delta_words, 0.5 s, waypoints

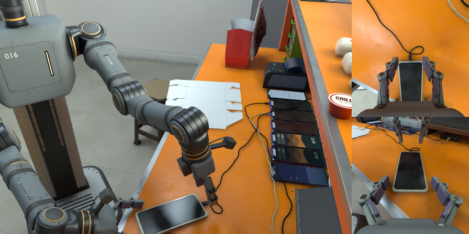R -74 633 471, 86 37 35, 38 0 -92, 100. L 76 592 533, 21 98 8, 38 -1 -93, 62. Camera 650, 0 56 83, 100 0 0

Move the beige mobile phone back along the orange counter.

R left 9 up 3 near 3 tipaway 0 open 1 L left 46 down 7 near 19 tipaway 2 tipright 3 open 38
